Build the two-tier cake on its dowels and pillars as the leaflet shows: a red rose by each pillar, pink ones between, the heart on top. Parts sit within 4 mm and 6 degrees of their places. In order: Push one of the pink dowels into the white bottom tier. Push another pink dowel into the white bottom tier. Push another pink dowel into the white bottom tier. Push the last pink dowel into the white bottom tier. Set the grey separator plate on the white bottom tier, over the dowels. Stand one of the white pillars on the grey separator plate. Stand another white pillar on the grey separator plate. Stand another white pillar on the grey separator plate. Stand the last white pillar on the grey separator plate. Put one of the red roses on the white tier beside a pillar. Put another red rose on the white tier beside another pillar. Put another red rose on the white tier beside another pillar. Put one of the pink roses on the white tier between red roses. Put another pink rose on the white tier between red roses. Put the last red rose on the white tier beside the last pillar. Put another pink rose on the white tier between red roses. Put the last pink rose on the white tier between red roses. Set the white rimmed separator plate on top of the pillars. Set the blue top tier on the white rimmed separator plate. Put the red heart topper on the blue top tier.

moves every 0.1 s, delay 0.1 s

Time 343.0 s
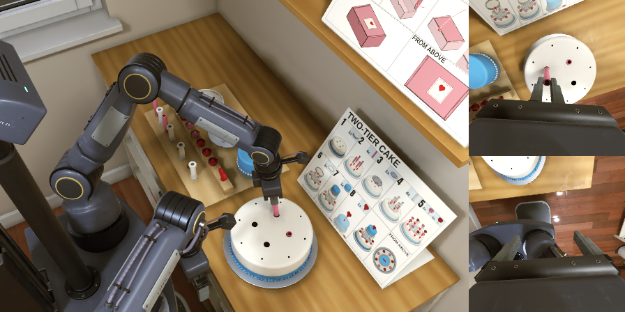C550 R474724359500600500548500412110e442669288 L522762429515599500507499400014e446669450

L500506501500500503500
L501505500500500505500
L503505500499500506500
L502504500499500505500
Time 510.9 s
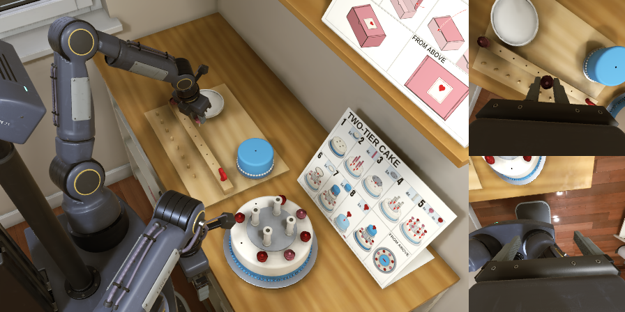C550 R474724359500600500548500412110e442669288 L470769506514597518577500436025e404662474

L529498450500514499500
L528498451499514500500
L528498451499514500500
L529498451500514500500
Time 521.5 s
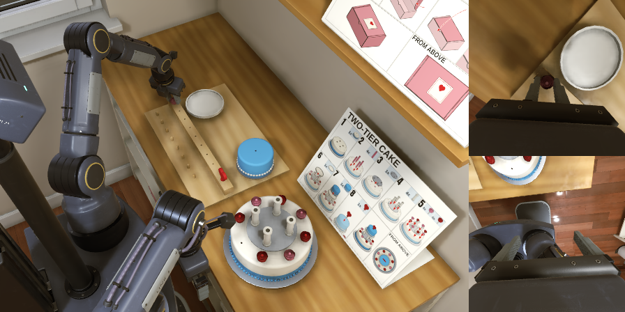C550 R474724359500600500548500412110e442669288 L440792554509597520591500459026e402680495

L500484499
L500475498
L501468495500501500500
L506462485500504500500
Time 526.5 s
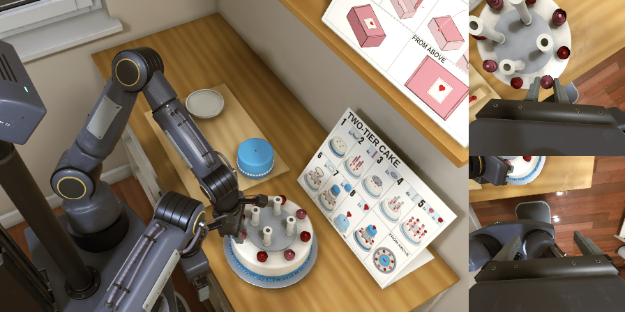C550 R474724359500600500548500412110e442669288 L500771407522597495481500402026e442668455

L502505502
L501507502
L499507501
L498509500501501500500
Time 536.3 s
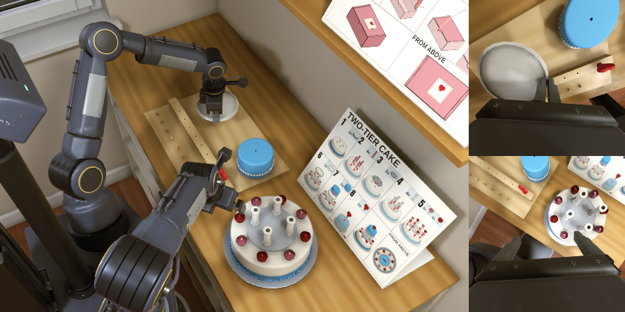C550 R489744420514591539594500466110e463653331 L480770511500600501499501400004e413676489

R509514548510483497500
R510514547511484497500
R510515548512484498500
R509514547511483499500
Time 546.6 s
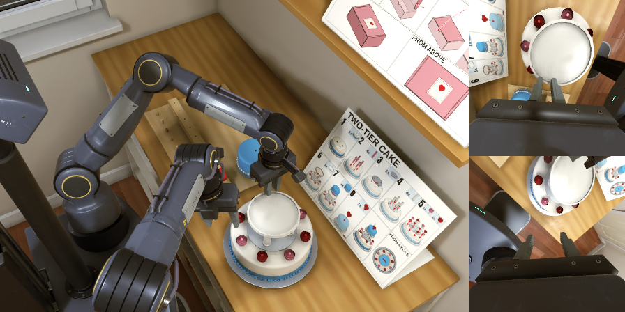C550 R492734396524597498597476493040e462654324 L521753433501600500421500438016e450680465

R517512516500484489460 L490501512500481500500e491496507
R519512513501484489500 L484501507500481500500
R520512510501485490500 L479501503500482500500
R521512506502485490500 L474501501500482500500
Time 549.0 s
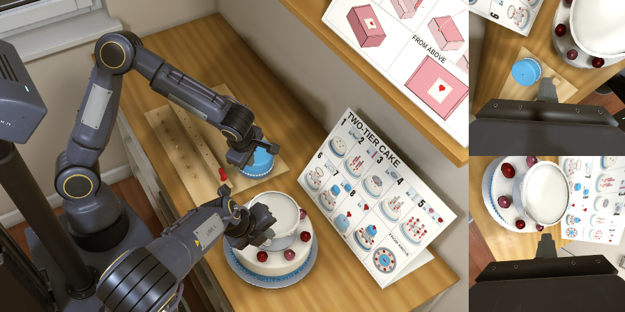C550 R519748396551582527573443538000e463654322 L506752453518595525445531423000e429666468

R499499500 L488497484508516493500
L484497481508516493500
L483497479507516492500
L484496476506517492500
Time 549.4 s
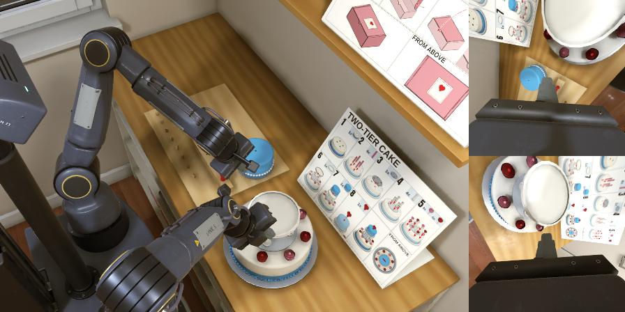C550 R519748396551582527573443538000e463654322 L501751446535589530433546442000e422661464

L486495474506516492500
L492494472505514493500
L498493474503510494500
L503493481501505497500
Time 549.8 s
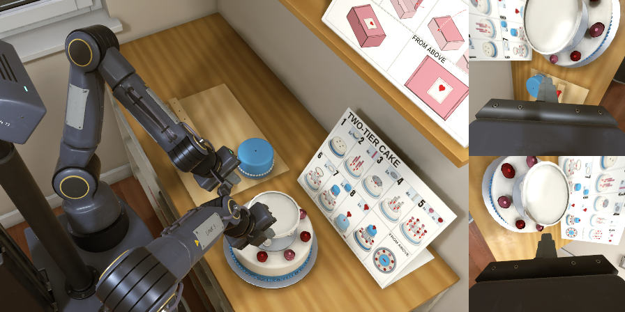C550 R519748396551582527573443538000e463654322 L498749435549583527428556460000e418659461

L504495488500502499500
L502498495500501500500
hold
hold
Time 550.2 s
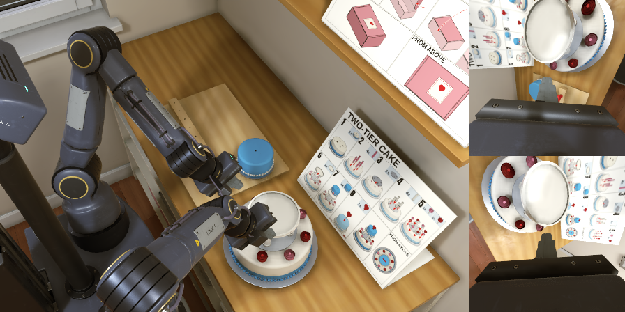C550 R519748396551582527573443538000e463654322 L499748432551582527428557462000e419659460

B499500501
B492501511
B478503528
B465505545
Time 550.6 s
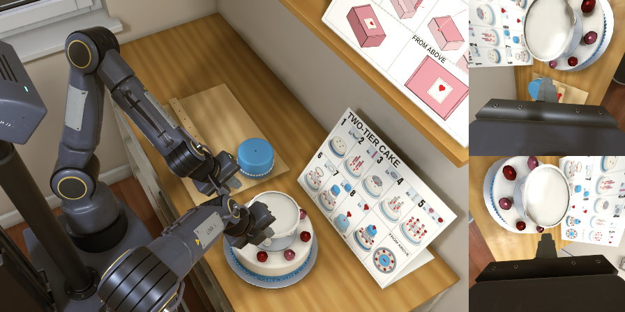C550 R516749399549582528571443541000e461654323 L495748434549582528429557459000e413659459

B456506556
B454506558
B459506551
B471504537
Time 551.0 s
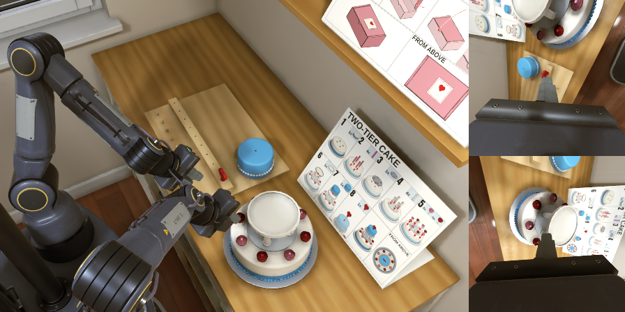C550 R492748408545582536564442551000e453654325 L467748439545582536436557449000e383659452

B486502519
hold
hold
L500500500
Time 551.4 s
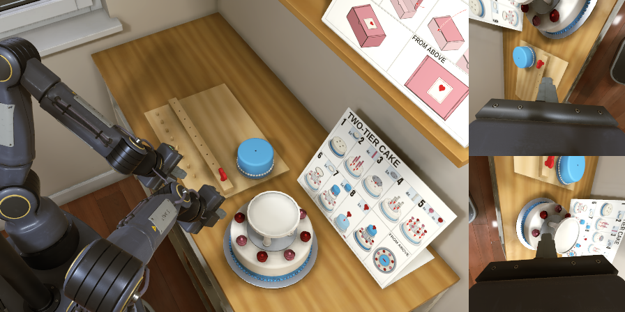C550 R489749410543582537562443553000e451654326 L462748441543582537438557446000e377659450

hold
hold
hold
hold
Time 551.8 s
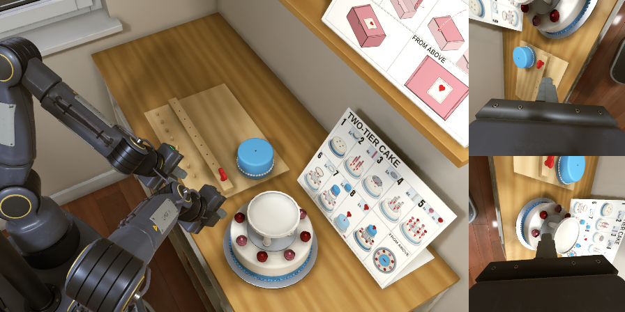C550 R489748410543582537562443553000e451654326 L462748440543582537438557446000e377659450

R502501505 L503501506
R507504513 L507504514
R514509526500501500500 L515509527500501500500
R520512535 L521513536
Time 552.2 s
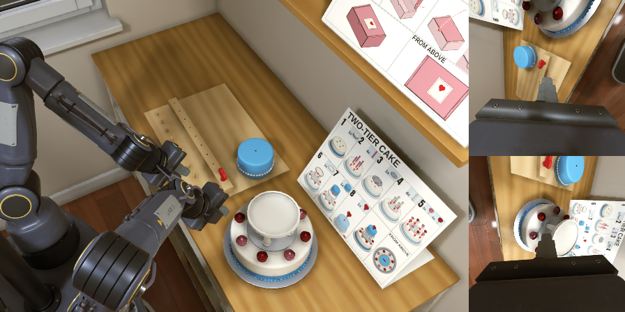C550 R492750416544582537563443553000e455655333 L465750446544582537438557447000e379660452

R523514542500501500500 L525515543500501500500
R526516545 L527515546500501499500
R526516545500501499500 L527515547500502499500
R526515545501502499500 L527515547
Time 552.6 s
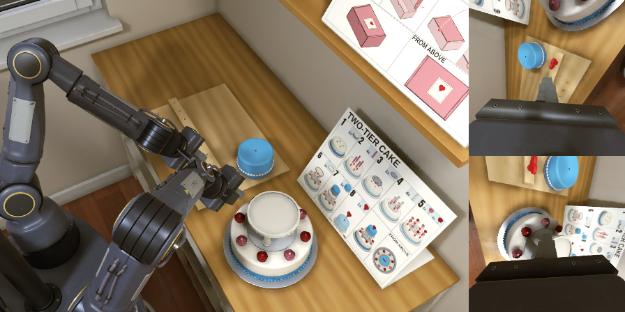C550 R503757434544582536563443552000e465659353 L476757465544582536437557448000e386666460

R526515546 L528515547501501500500
R526515545501501500500 L528515546501501499500
R526515545500501500500 L528515547501502499500e518529524
R526515546 L528516547
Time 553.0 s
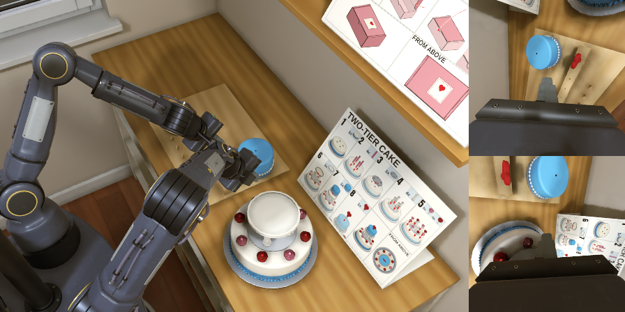C550 R514764453545582535565443551000e473669371 L488764485545582535435557449000e393676468

R526517545501501499500 L528517546500501499500
R525519542501502499500 L527519543500501499500
R520522536 L522521538
R516524530 L518524531501501499500
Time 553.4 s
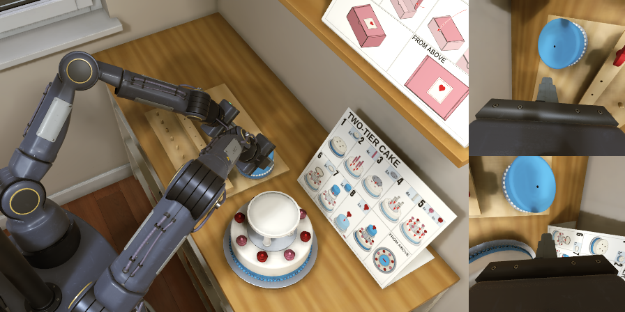C550 R524773471546582534565443550000e479684386 L499772504545582535435557450000e401690476

R510520518 L512521518
R504513507501500500500 L505514507500501500500
R501506500 L501506501
R500501499
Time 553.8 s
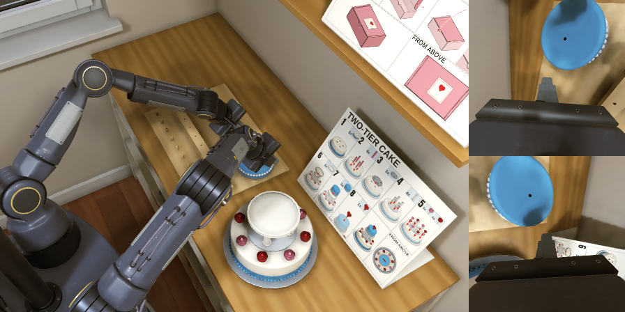C550 R527779476546582534566443549000e481691391 L502779509546582534434557451000e404697478

hold
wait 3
L500499498
hold
hold
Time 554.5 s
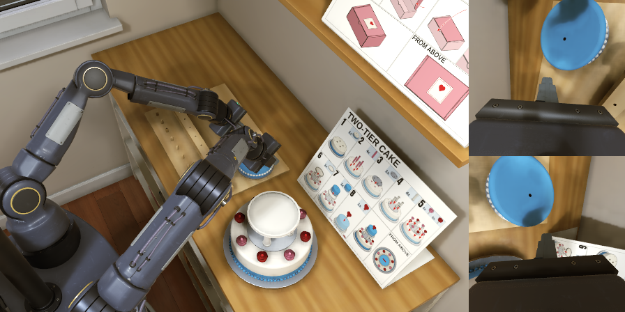C550 R527779476546582535566443549000e481691391 L502779509546582534434557451000e405698479

hold
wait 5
Le504497495
Le508492489
Le510490485
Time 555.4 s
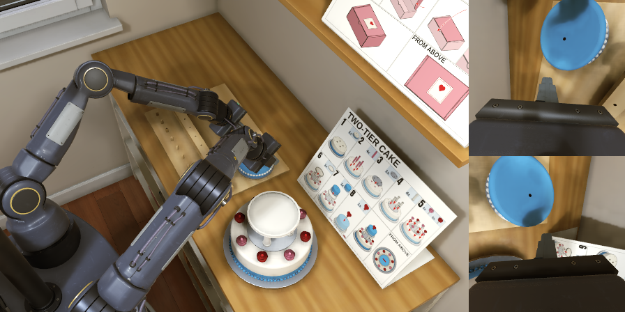C550 R527779476546582535566443549000e481691391 L502780509546582534434557451000e405697478

Le510490484
Le510492485
L499498499
Le505498494
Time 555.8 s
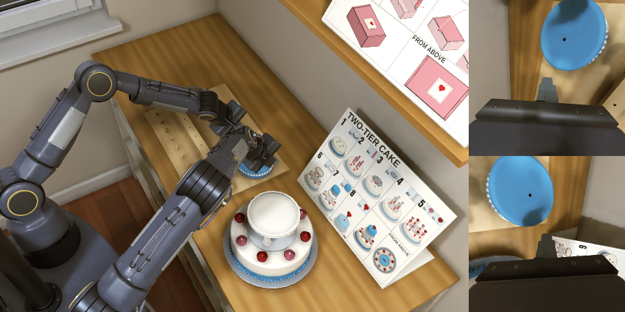C550 R527779476546582535566443549000e481691391 L502779509546582534434557451000e409692471

hold
hold
hold
R500497500500499500500 L498494499500498500500
R501493501500497500500 L497488498500496500500
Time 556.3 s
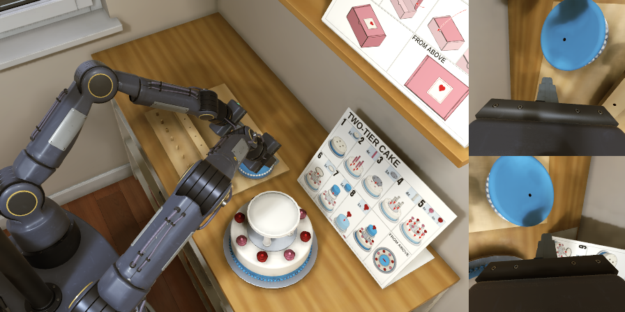C550 R527779476546582535565443549000e481691391 L502779509546582534434557451000e410690469

R503490503500494500500 L496484497501493500500
R503490504500492500500 L495486497500492500500
R503497503500493500500 L495497497500493500500
R502504503500495500500 L496510498500495500500
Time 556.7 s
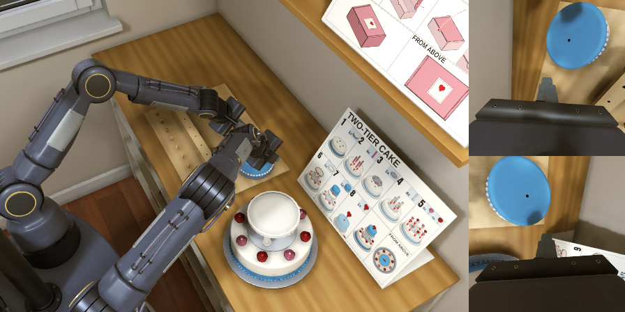C550 R528776478542582538561443555000e484692388 L501774508542582538439557445000e410686465

R501508502500497500500 L498515498
R500508500 L499511499
L498506500
hold
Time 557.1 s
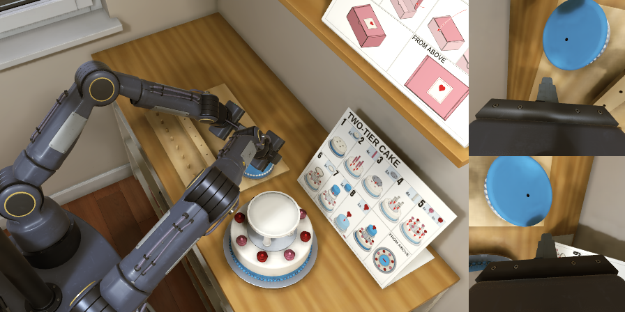C550 R529779479541582540559443557000e485694389 L500779508541582540441557443000e413688464

hold
hold
R499499499500499500500 L500499499
hold
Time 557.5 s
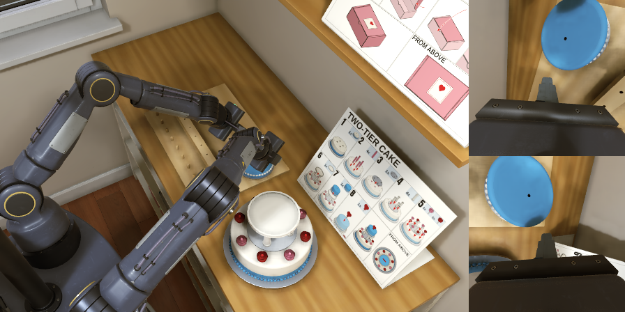C550 R529779479541582540559443557000e485694388 L500779508541582540441557443000e413688464

hold
L499499499
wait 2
R499495499499501501500 L499494499499500501500
R498489498498503503500 L500488500497502503500
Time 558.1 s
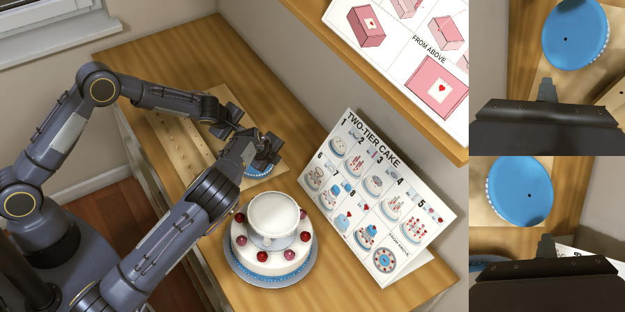C550 R529779478540583539559444558000e485694388 L500779508541583539441556443000e412688465

R496481496495505505500 L501481501495505506500
R494477494493506508500 L501478501493506508500
R493485494493506509500 L501485500493507508500
R495497494493506508500 L501497499493506508500
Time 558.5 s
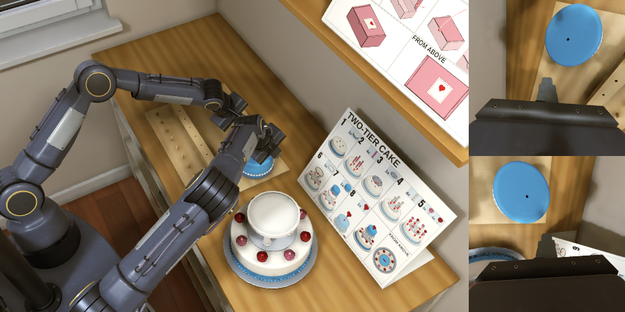C550 R527772477535588531568453557000e485693388 L501772508536588530433547443000e410690469

R496512496495504506500 L501512499495504506500
R497520497497503504500 L500520500497503504500
R498521497 L499520499
R499514499 L499513499
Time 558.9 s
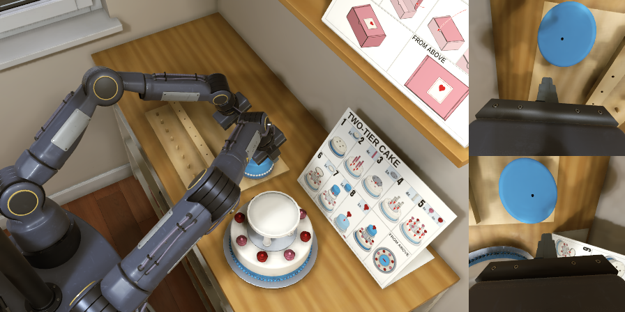C550 R526778476530593523574463556000e485698391 L501778508530593522426537444000e412698472

R499507499 L499507499
L499502499
hold
hold
